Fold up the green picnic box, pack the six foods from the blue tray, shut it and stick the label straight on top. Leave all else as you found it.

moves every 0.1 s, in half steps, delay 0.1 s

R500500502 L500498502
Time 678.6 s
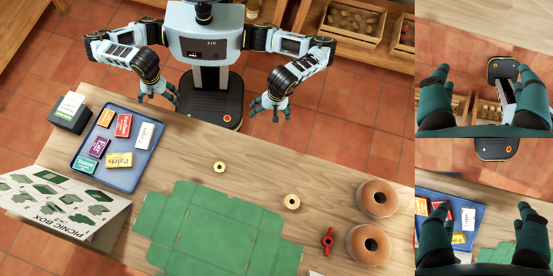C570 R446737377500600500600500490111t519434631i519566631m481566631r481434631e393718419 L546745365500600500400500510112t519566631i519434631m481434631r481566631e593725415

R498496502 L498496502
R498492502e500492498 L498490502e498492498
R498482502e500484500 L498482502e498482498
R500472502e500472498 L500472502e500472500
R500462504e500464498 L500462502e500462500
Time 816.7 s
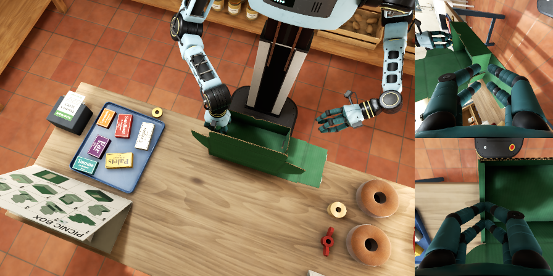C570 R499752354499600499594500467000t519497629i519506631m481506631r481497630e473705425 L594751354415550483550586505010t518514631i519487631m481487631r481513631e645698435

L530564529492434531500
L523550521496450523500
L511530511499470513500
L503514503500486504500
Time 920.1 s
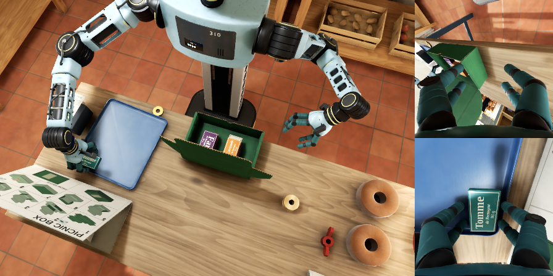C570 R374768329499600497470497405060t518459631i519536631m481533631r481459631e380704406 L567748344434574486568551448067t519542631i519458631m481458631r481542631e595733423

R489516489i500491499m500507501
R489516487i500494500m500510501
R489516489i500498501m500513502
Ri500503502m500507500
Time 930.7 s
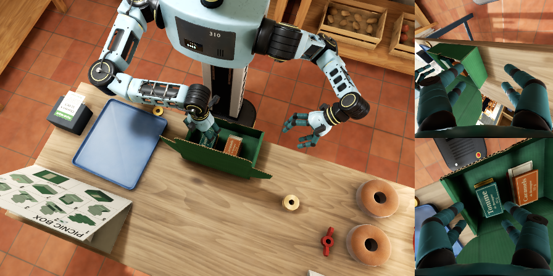C570 R485742347502600495573495432067t518459631i519542631m481542631r481459631e414699375 L567748344434574486568551448067t519542631i519458631m481458631r481542631e595733423

R469480531491592493500
R471482530493586492500
R474484527493578494500
R480488520496558495500
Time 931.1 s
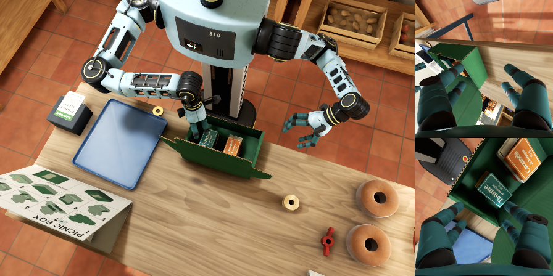C570 R481739352503599488530488405067t518459631i519542631m481542631r481459631e407700378 L567748344434574487568551448067t519542631i519458631m481458631r481542631e595733423

R487492511497534499500
hold
R499498503500504500500
hold
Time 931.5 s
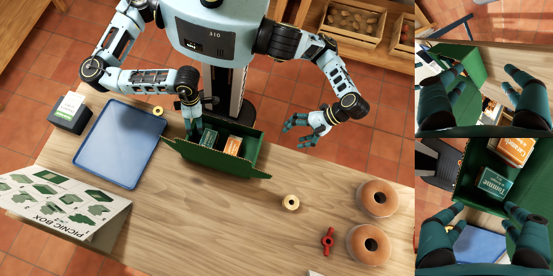C570 R479738353501599486511486402067t518459631i519542631m481542631r481459631e405700379 L567748344434574486568551448067t519542631i519458631m481458631r481542631e595733423

hold
hold
R499494503e500490500 L499492503e500494500
R499484503e500480500 L499482503e500482500
R499470503e500466500 L499468503e500468500
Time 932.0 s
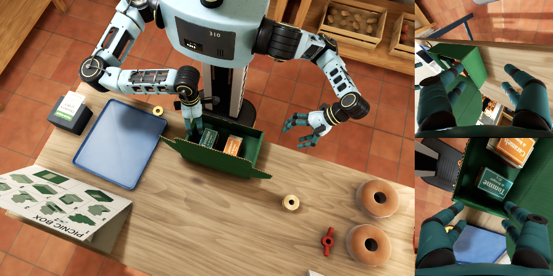C570 R479738353502599486510486401067t518459631i519542631m481542631r481459631e405700379 L567747344434574486568551448067t519542631i519458631m481458631r481542631e595733423

R499456503e500454500 L499456503e500456500
R497442503e500446500 L499444503e502448499
R497432503e501440497 L499432503e505444496
R499434503e501442497 L499434503e505444496
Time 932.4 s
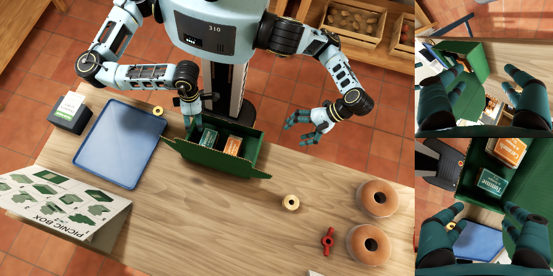C570 R479730353502599486510486401067t518459631i519542631m481542631r481459631e405693379 L567740344434574486568551448067t519542631i519458631m481458631r481542631e595727423

R499440503e502444499 L499438503e503446497
R499448503e502448499 L499446503e500448500
R499448503e500448500 L499446503e500448500
R500450504e500448500 L499448503e498448501
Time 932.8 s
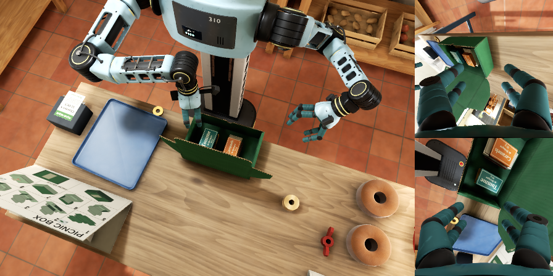C570 R479720353502599486510486401067t518459631i519542631m481542631r481459631e405684379 L567730343434574486568551448067t519542631i519458631m481458631r481542631e596717422

R500444504e502444499 L499444503e500446500
R499444503e502446499 L499446503e500446500
R499444503e502446499 L499444503e500446500
R499446503e500446500 L499446503e500446500
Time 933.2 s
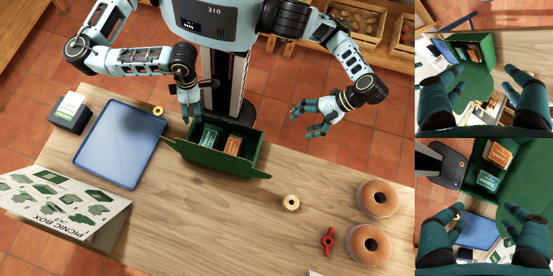C570 R479711353502599486510486401067t518459631i519542631m481542631r481459631e405675379 L567721343434574486568551448067t519542631i519458631m481458631r481542631e595708422

R499446503e500446500 L499446503e500446500
R499446503e500446500 L499444503e500446500
R499444503e500446500 L498444505e500446500
R499446503e500446500 L498446505e500446500
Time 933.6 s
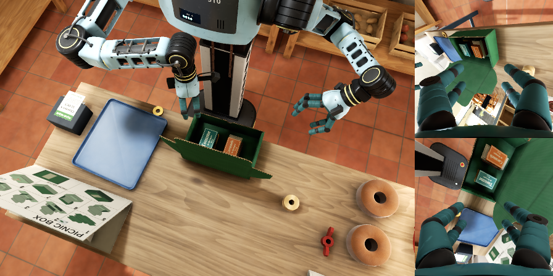C570 R479702353502599486510486401067t518459631i519542631m481542631r481459631e405666379 L567712343434574486568551448067t519542631i519458631m481458631r481542631e595699422

R499448503e500448500 L499448503e500448500
R499450503e500448500 L499448503e500448500
R499456503e500452500 L499454503e498448501
R500466504e499460503 L499466503e497456503
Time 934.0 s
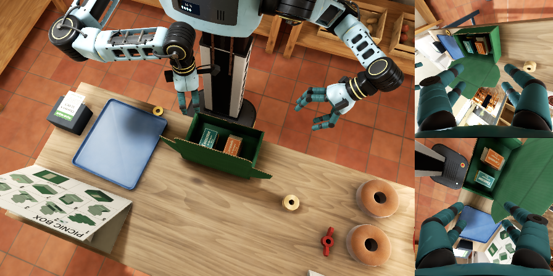C570 R479694353502599486510486401067t518459631i519542631m481542631r481459631e405657379 L567703343434574486568551448067t519542631i519458631m481458631r481542631e595691422

hold
R498492505
L499496503
hold
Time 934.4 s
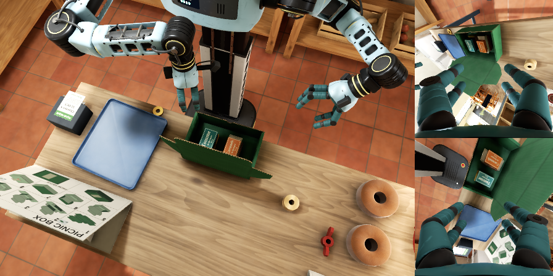C570 R479691353502599486510486401067t518459631i519542631m481542631r481459631e405652379 L567700343434574487568551448067t519542631i519458631m481458631r481542631e595685423

hold
hold
B498503500
R499498503 B493512500
B486525500
